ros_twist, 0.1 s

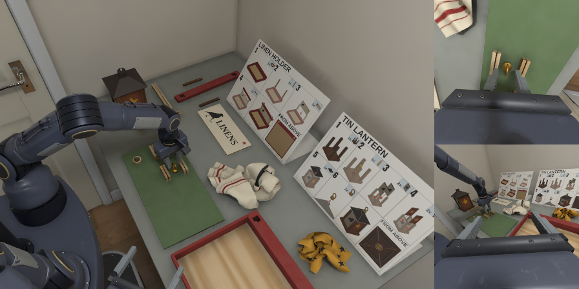R 302 -289 1080, 75 63 -18, 64 -77 -5, 110. L 506 120 860, 1 0 -100, -99 -15 -1, 36. Base. Camera 278 -626 1860, 31 57 -76, 88 -48 0

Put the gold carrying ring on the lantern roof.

right_twist: {linear: {x: 0.000, y: 0.000, z: 0.000}, angular: {x: 0.00, y: 0.00, z: 0.00}}
right_gripper: {position: 0.110}
left_twist: {linear: {x: 0.002, y: 0.000, z: -0.029}, angular: {x: 0.00, y: 0.00, z: 0.00}}
left_gripper: {position: 0.000}
cmd_vel: {linear: {x: 0.000, y: 0.000}, angular: {z: 0.00}}
